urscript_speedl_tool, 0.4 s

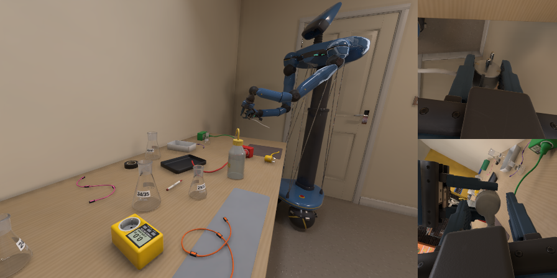R 330 119 1542, -73 2 -69, -43 77 47, 52. L 310 124 1516, -19 90 38, -85 -34 39, 36. Base. Camera 324, 1 22 97, 100 -4 0

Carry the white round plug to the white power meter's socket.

speedl(in_tool([0.000, 0.000, 0.001, 0.00, 0.00, 0.00]), a=5) # right
rq_move(222) # right
speedl(in_tool([0.000, 0.000, 0.000, 0.00, 0.00, 0.00]), a=5) # left
rq_move(185) # left
set_base([0.000, 0.000, 0.000])
